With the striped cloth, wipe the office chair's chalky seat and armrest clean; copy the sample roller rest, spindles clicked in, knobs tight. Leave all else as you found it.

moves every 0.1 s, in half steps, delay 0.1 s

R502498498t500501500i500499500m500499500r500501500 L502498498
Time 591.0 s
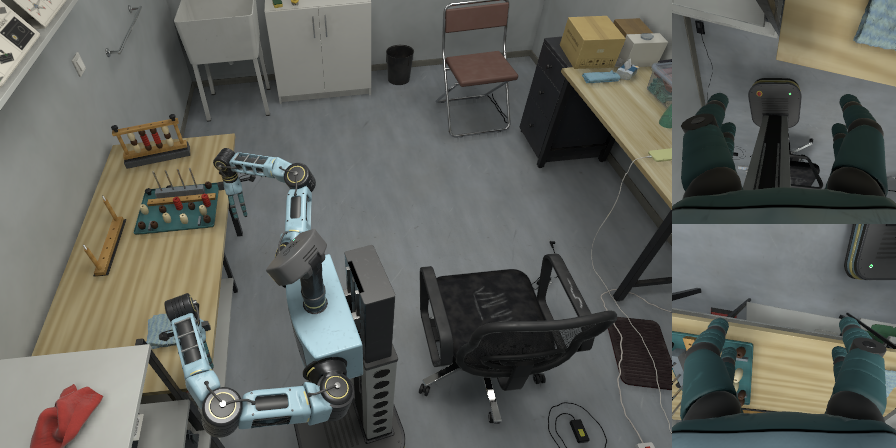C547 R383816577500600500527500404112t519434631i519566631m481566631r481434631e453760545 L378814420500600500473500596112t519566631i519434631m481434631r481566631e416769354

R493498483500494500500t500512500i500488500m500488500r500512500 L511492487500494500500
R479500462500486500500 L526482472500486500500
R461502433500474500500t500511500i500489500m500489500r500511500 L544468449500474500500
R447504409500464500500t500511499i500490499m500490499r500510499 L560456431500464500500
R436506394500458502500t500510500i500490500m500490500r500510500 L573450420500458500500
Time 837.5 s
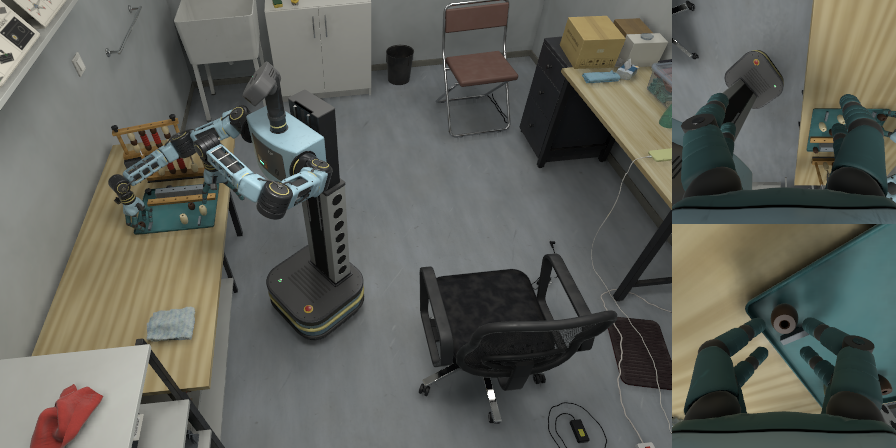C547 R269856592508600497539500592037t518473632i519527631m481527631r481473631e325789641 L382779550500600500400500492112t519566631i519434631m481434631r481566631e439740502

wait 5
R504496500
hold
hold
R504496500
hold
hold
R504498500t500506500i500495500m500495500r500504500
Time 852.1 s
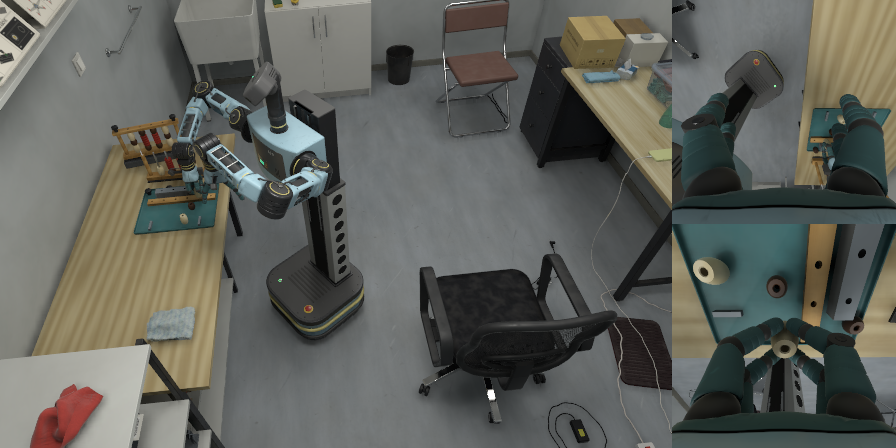C547 R324837630500600500492500600002t519492630i519510630m481511630r481491631e349759702 L382779550500600500400500492112t519566631i519434631m481434631r481566631e439740502

R465438611
R465438611
R467438614
R467438612
R467438612e563478515
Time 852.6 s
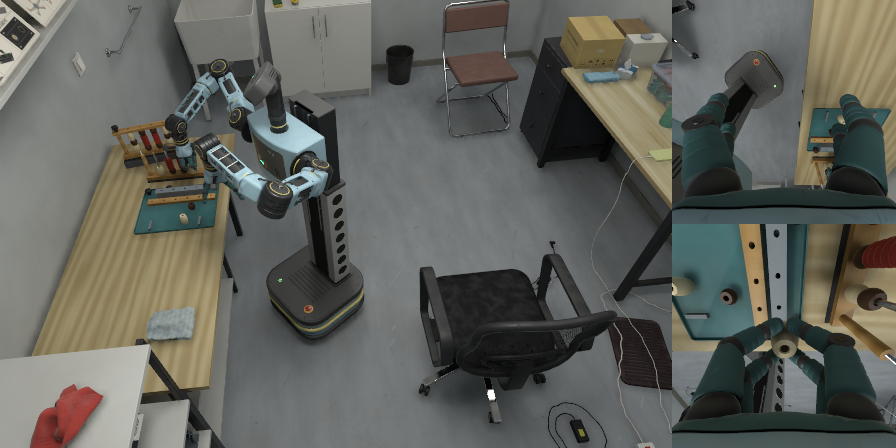C547 R316824655500600499492501600002t519492630i519510630m481511630r481491631e368745708 L382779550500600500400500492112t519566631i519434631m481434631r481566631e439740502

R467438612e553488512
R467438612
R472458596
R480492567
R491516535
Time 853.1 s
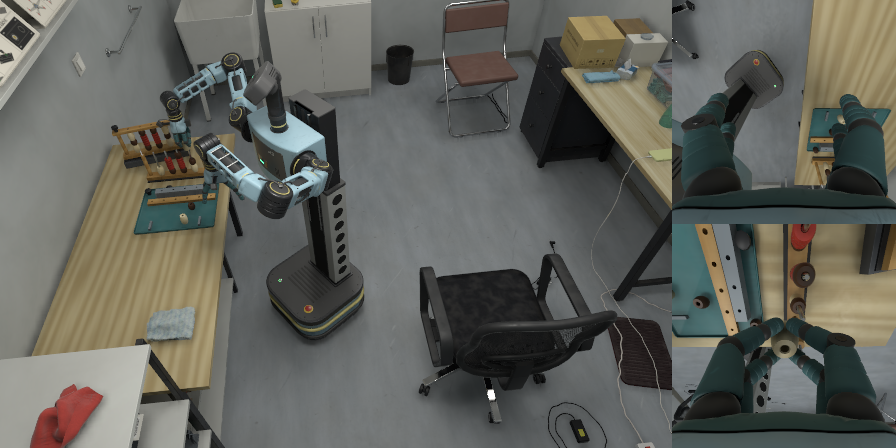C547 R309812678500600499492501600002t519492630i519510630m481511630r481491631e377743710 L382779550500600500400500492112t519566631i519434631m481434631r481566631e439740502

R497516514
hold
hold
hold
R504504500
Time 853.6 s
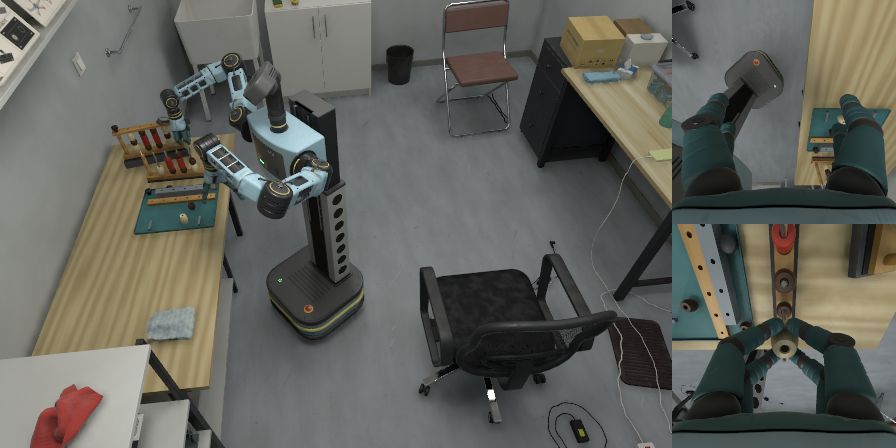C547 R308815681500600500492500600002t519492630i519510630m481511630r481491631e377743710 L382779550500600500400500492112t519566631i519434631m481434631r481566631e439740502

R504510500
R502514500
R502516498
R502522498
R504532498
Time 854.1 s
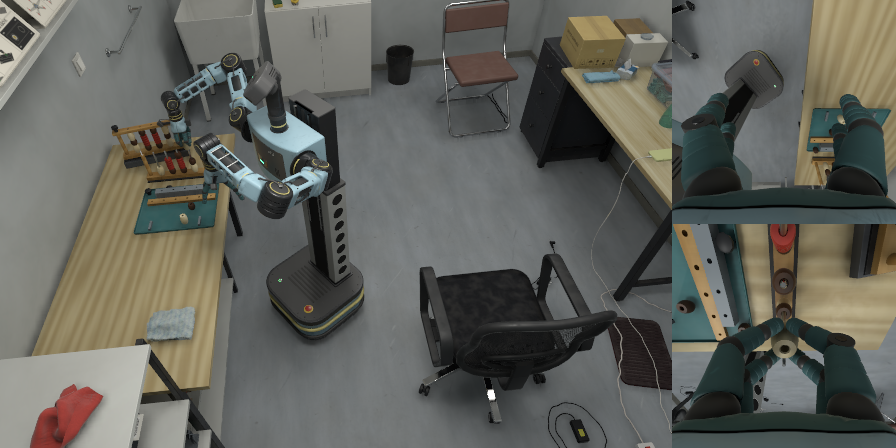C547 R308818681500600500492500600002t519492630i519510630m481511630r481491631e376743710 L382779550500600500400500492112t519566631i519434631m481434631r481566631e439740502

R504550500
R502564500
R502562500t499505498i501488495m501488495r501512494
R502548498i501488495m501488495r501512494
R504526500i501489495m501488495r501512494
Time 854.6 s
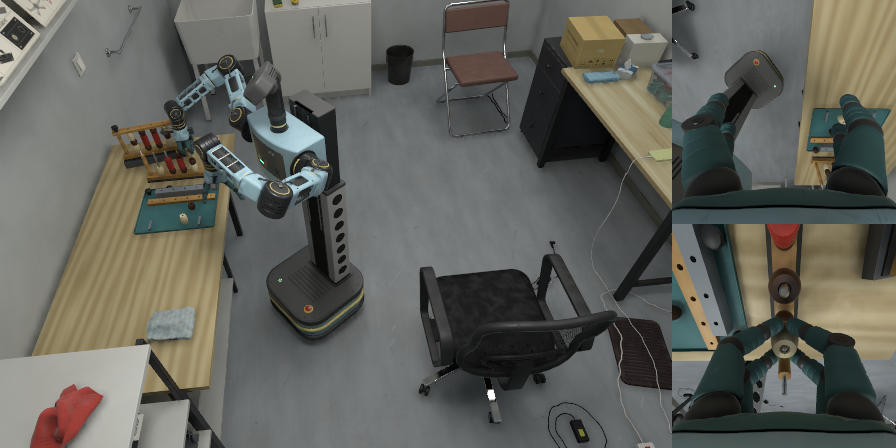C547 R308830681500600500492500600002t519492630i519510630m481511630r481491631e372745710 L382779550500600500400500492112t519566631i519434631m481434631r481566631e439740502

Ri501489495m501489495r501512494
Ri501489495m501489495r501512495
Ri501489495m501489495r501512495
R502498498i501489495m501489495r501512495
Rt499504498i501491496m501491496r501509496
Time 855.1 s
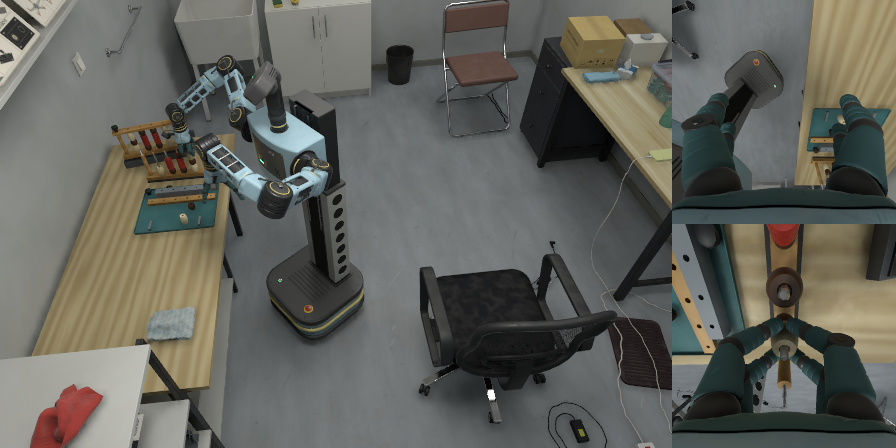C547 R308832681500600500492500600002t519492630i519510630m481510630r481491631e372745710 L382779550500600500400500492112t519566631i519434631m481434631r481566631e439740502

Rt500501500i500497499m500497499r500503499
Rt500499500i500501500m500501500r500499500
Rt500497500i500503500m500503500r500497500
Rt500495500i500505500m500505500r500495500
Rt499490500i500509500m500509500r500491500
Rt499490500i500509500m500510500r500491500
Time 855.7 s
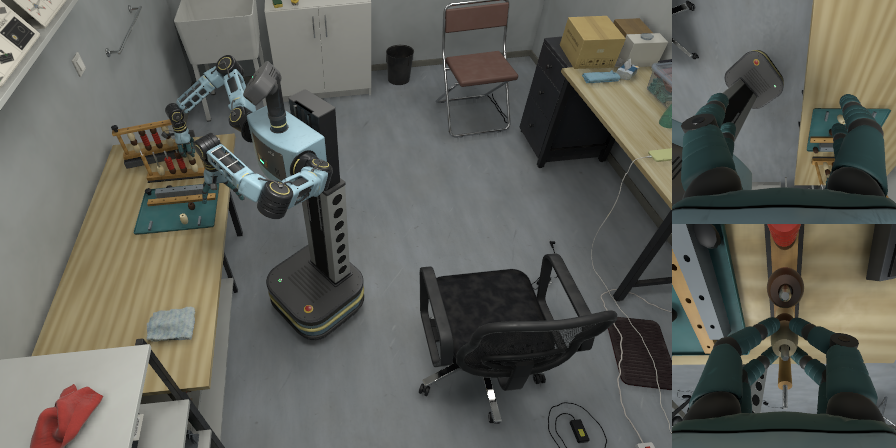C547 R308832681500600500492500600013t519486631i519515631m481516631r481485631e372745710 L382779550500600500400500492112t519566631i519434631m481434631r481566631e439740502

Rt499494500i500505500m500504500r500495500
R502496500t500499500i500501500
R502482500
R502462498e512500503
R505434490e518496503
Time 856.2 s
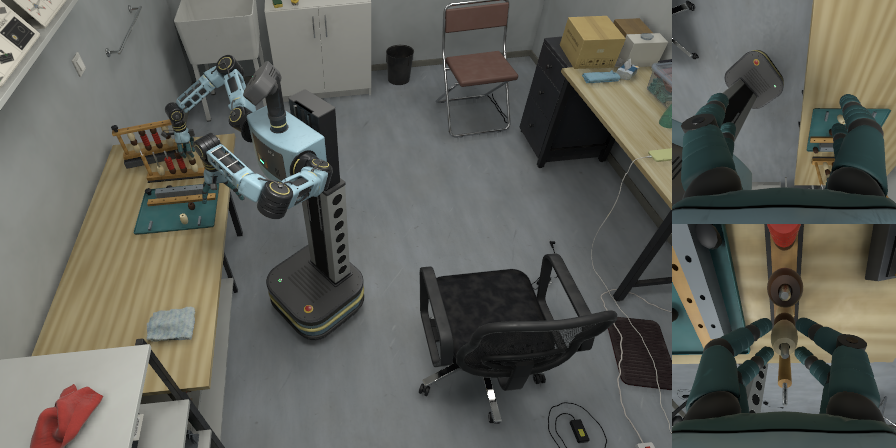C547 R308829680500600500492500600023t519481631i519520631m481520631r481480631e372745710 L382779550500600500400500492112t519566631i519434631m481434631r481566631e439740502

R506420476e514494501
R511438441e494498498
R514474405
R516510383
R516534379
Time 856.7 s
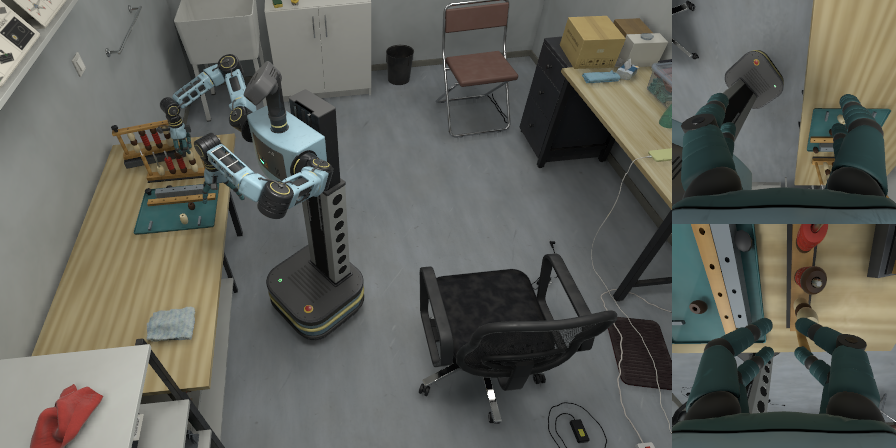C547 R309820666500600501492499600023t519481631i519520631m481520631r481480631e370745709 L382779550500600500400500492112t519566631i519434631m481434631r481566631e439740502

R518550383
R519558385
R519560387
R517560385
R517562385
